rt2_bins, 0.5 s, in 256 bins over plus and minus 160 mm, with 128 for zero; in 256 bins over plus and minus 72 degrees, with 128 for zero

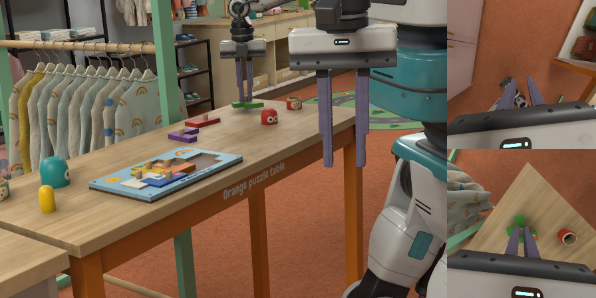R 228 -698 39, 1 0 -100, -94 34 0, 12. L 369 362 173, 0 0 -100, 91 -42 0, 29. Camera 692 1131 430, -20 -94 -28, -97 23 -7

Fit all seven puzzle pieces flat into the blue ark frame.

0 170 193 162 128 128 84 254 128 128 128 128 128 128 196
